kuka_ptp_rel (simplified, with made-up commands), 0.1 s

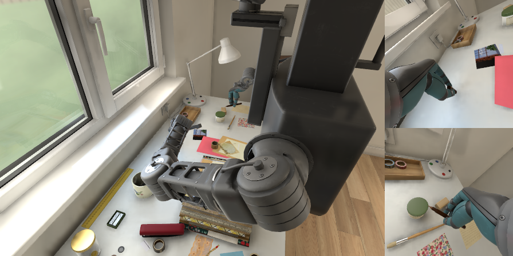R joints 82 118 -109 110 -120 41 -126, 297 -653 838, -6 13 -99, 71 -69 -13, 5, tips 15 36 124, 24 55 126, 6 56 125, -10 43 56. L joints 59 -8 -90 68 33 -51 46, 481 -255 783, 3 -5 -100, -72 69 -5, 0, tips 16 -36 125, 16 -57 125, 7 -45 62, -10 -43 55. Torso joints 400. Base. Camera 69 525 1503, 32 -75 -58, -92 -39 -1

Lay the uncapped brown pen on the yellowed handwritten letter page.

R: PTP_REL {A1 -0.03, A2 0.17, A3 -0.76, A4 -2.37, A5 -1.95, A6 -1.67, A7 1.65}
R: GRIP(0.0)
L: PTP_REL {A1 0.09, A2 0.07, A3 0.06, A4 0.24, A5 0.05, A6 -0.18, A7 0.03}
SET_torso({t1 -1.4})
